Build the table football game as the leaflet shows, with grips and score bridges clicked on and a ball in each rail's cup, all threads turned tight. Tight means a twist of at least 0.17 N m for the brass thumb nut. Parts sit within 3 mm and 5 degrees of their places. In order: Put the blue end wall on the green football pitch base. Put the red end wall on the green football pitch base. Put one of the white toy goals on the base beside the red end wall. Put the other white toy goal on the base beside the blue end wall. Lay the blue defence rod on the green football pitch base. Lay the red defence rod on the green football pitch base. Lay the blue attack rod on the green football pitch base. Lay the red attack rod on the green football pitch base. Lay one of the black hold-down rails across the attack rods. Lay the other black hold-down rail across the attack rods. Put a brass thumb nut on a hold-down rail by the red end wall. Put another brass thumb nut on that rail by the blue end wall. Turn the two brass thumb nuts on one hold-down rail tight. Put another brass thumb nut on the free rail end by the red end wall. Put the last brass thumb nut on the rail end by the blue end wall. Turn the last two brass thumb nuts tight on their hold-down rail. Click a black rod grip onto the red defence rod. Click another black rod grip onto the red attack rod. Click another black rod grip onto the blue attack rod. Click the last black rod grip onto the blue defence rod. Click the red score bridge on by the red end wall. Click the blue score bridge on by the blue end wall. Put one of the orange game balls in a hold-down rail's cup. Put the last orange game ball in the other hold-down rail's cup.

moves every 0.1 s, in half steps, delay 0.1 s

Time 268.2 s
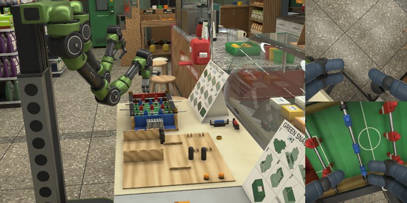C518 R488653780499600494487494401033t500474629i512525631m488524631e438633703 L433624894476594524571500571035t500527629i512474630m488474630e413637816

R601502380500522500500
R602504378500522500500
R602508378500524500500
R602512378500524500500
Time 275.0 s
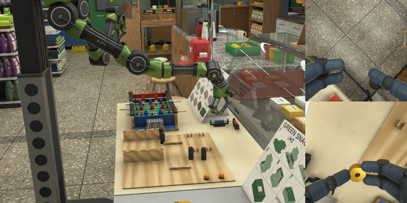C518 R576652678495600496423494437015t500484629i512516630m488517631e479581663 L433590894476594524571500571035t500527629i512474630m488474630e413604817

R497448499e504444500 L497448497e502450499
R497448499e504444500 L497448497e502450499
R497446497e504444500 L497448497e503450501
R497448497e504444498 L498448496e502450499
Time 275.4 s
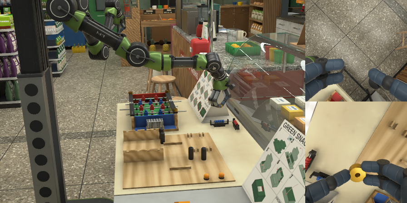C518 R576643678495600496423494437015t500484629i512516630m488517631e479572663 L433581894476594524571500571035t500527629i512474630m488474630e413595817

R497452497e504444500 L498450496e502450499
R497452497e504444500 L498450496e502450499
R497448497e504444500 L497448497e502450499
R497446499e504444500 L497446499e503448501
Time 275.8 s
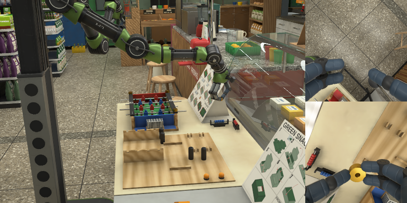C518 R576634678495600496423494437015t500484629i512516630m488517631e479563663 L433572894476594524571500571035t500527629i512474630m488474630e413586817

R497448499e504444500 L497450499e502450499
R495454498e504444500 L497454497e501452497
R497460497e506440499 L497462497e499456492
R497470497e506450499 L498470496e499466492
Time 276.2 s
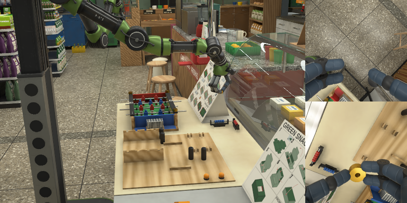C518 R576625678495600496423494437015t500484629i512516630m488517631e479554663 L433564894476594524571500571035t500527629i512474630m488474630e413578817

Re506468499 L498482496
hold
R497494499
hold
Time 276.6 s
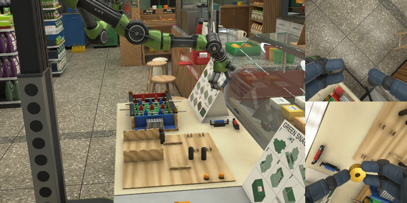C518 R576622678495600496423494437015t500484629i512516630m488517631e480549663 L433560894476594524571500571035t500527629i512474630m488474630e413573816

hold
hold
hold
hold
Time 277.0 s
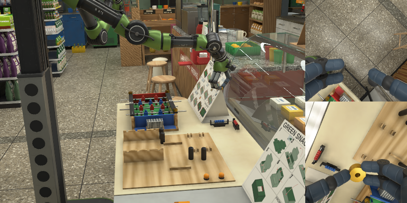C518 R576622679495600496423494437015t500484629i512516630m488517631e480549663 L433560894476594524571500571035t500527629i512474630m488474630e413573816

hold
R497498497
hold
hold
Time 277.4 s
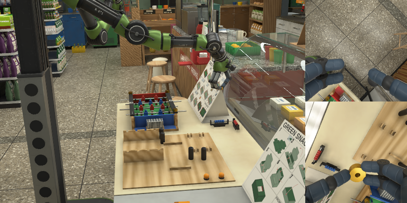C518 R576622678495600496423494437015t500484629i512516630m488517631e480549663 L433560894476594524571500571035t500527629i512474630m488474630e413573816

hold
R480506504500488500500 L502512484499502498500
R462516512500474500500 L505532467499506498500t500497499i500502500m500502500
R441532521500452500500 L513558444497512497500t500498500
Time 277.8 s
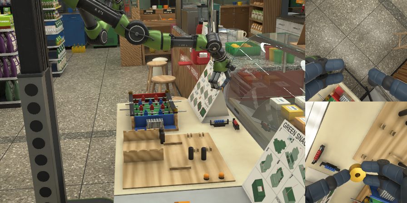C518 R575622679496600496424494436015t500484629i512516630m488517631e479550663 L433561894476594524571500571035t500527629i512474630m488474630e412574816

R432540525498436501500 L518576425494518496500t500496499i500503499m500503499
R427548527497422499500 L524594409491524493500t500501500i500500501m500500501
R426550530496412500500t500505499i500494497m500493496 L528604399491528493500t500500501i500500501m500501501
R428550531497408499500 L532610393490530491500t500501501
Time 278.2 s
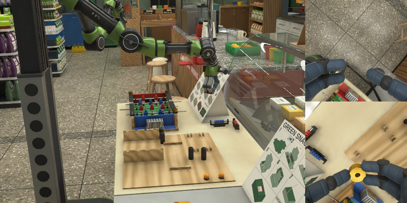C518 R565629683498600493451493413015t500484629i512516630m488517631e472559663 L436574882481595523577500563030t500524628i512477630m488476630e409581802

R433546531497406499500 L532612393488532492500
R437542531497404499500 L532612393486534493500
R439540531497404499500 L532612393486534493500
R441536530499404498500 L532612393487534495500
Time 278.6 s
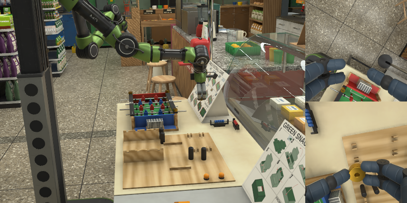C518 R553638689504599491507490401016t500483630i512515630m488516631e467563665 L443594863489597520588501547031t500525629i512476631m488477631e400588781

R442536527500406500500 L532614393487532495500
R445532528500406500500 L532614393487532495500
R447530527500406500500 L530614393487532495500
R447526527499404498500 L528616394487532495500
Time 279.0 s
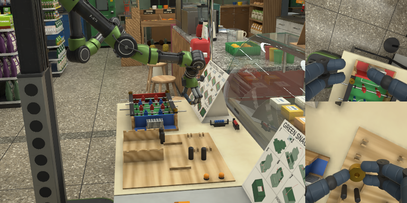C518 R543645694510599494561489422016t500483630i512515630m488516631e466564669 L450615844495599513596501528031t500525629i512476631m488477631e391589764

R448524525499406498500 L527616397487530495500
R448522527500406500500 L523616403488528497500
R450520526500406500500 L519612409488526498500
R450520526500404500500 L517600423490522498500
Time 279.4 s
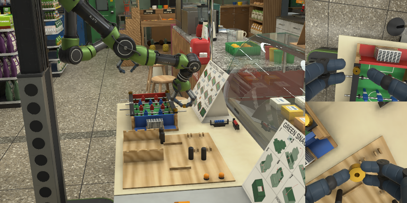C518 R534650699513599501594488469016t500483630i512515630m488516631e464565673 L456636826499600506600501509031t500525629i512476631m488477631e383588755

R452518525500404500500 L512586436492516497500
R452516525500406500500 L507568456495510498500
R451516523500406500500 L503552471495506498500
R451514523500406500500 L500530485497504499500
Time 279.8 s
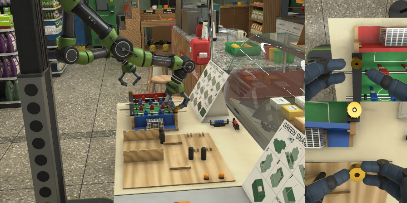C518 R525654703510599508595488527016t500483630i512515630m488516631e459568677 L458652814500600501600500498031t500525629i512476631m488477631e379587753

R453512522500404500500
R451510523497404499500
R451508523497404499500
R450506521499406498500
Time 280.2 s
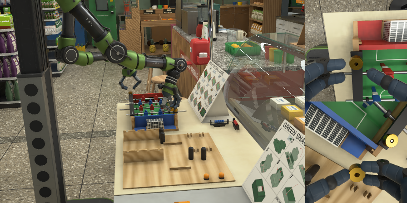C518 R517656708504599512564488576016t500483630i512515630m488516631e451573680 L459656812500600500600500496031t500525629i512476631m488477631e379587753

R450506521500406500500
R450506520499406498500t500506496i500495497m500494497
R450504520497404499500
R448502520497404499500
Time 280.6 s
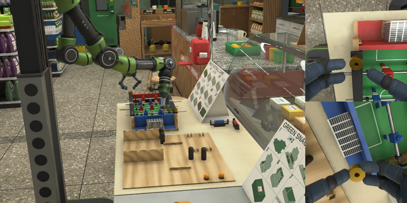C518 R508658712497599513510488599016t500483630i512515630m488516631e439579679 L459656812500600500600500496031t500525629i512476631m488477631e379587753

R448502520499406498500
R445500519499406498500
R444500517500406496500
R442498516500406496500
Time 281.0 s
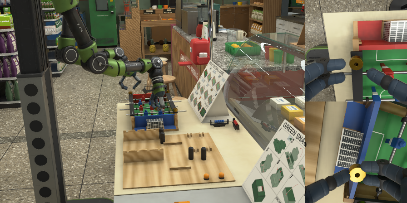C518 R499658716492599508453489588015t500483629i512515630m488517631e427584676 L459656812500600500600500496031t500525629i512476631m488477631e379587754

R441498515500406496500
R439496515501404497500
R436496514501404497500
R436496513503406497500
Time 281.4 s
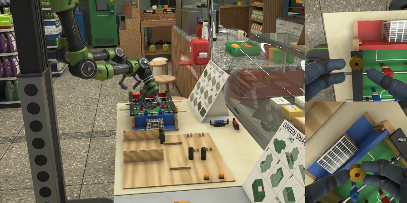C518 R489658719491600503412491546015t500483629i512515630m488517631e415588668 L459656812500600500600500496031t500525629i512476631m488477631e379587754

R433496511503406497500
R432496510503408497500
R433496507503414497500
R439500505504424498500
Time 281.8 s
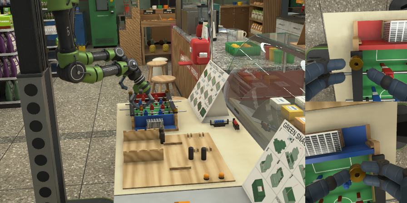C518 R477657721492600498401492489015t500483629i512515630m488517631e404589659 L459656812500600500600500496031t500525629i512476631m488477631e379587754

R447502503504436498500
R460508502504450498500
R473510503502464499500t500504499
R486508502502478499500t500503500i500496498m500495498
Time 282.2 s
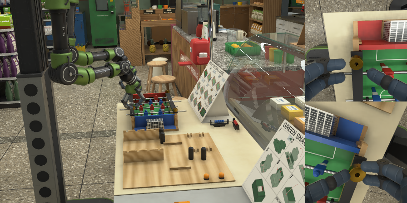C518 R468658722495600497414494449015t500483629i512515630m488517631e397589652 L459656812500600500600500496031t500525629i512476631m488477631e379587754

hold
R497500499501498502500
Rt500505498i500497498
hold
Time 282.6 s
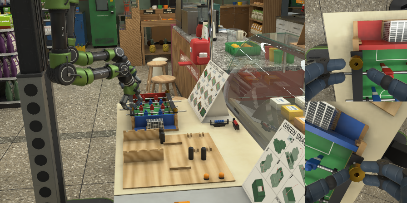C518 R466659722495600497419494441016t500482630i512515630m488516631e396589651 L459656812500600500600500496031t500525629i512476631m488477631e379587754

hold
R499502498
R499504498
R499508498
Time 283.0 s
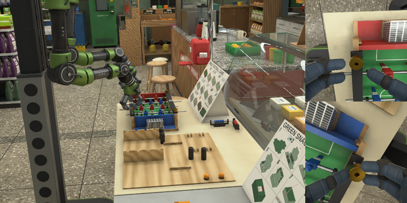C518 R466659722495600497419494442016t500483630i512515630m488516631e397589651 L459656812500600500600500496031t500525629i512476631m488477631e379587754

R499508498
R499510498
R499510498499500498500
R499512498
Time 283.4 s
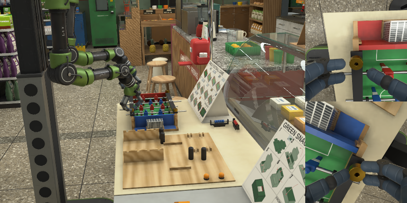C518 R466661722495600497419494442016t500483630i512515630m488516631e397589651 L459656812500600500600500496031t500525629i512476631m488477631e379587754

R499512498
R497510499
hold
R497502499
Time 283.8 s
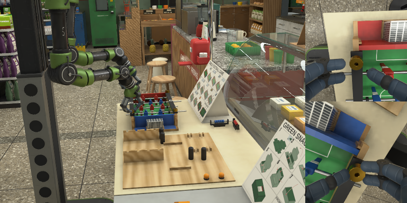C518 R466663722495600496419494442016t500483630i512515630m488516631e397589651 L459656812500600500600500496031t500525629i512476631m488477631e379587754

hold
hold
Rt500506497
hold
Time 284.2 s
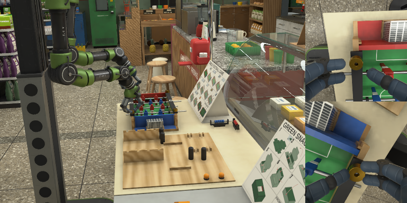C518 R466663722495600496419494442016t500483630i512515630m488516631e397589652 L459656812500600500600500496031t500525629i512476631m488477631e379587754

hold
hold
hold
hold
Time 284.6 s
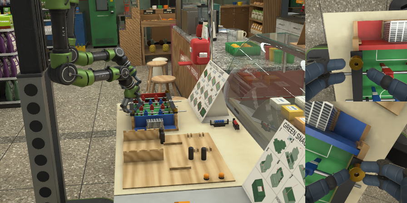C518 R466663722495600496419494442016t500483630i512515630m488516631e397589652 L459656812500600500600500496031t500525629i512476631m488477631e379587754

Ri500496498
Rt500507496m500494497
hold
hold
